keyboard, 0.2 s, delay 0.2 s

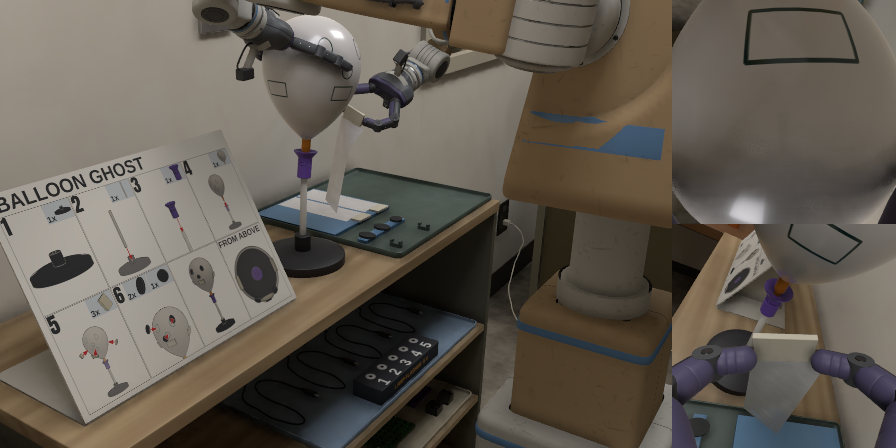R 34 320 1396, -66 34 -67, -75 -38 54, 35, tips 0 -26 130, 0 26 131. L -53 201 1291, 50 52 69, -81 0 59, 126, tips 0 91 135, 0 -91 136. Base. Camera 560, 0 36 93, 100 0 0

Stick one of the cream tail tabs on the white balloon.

R> r11 s2 k11 e1 l1 x15
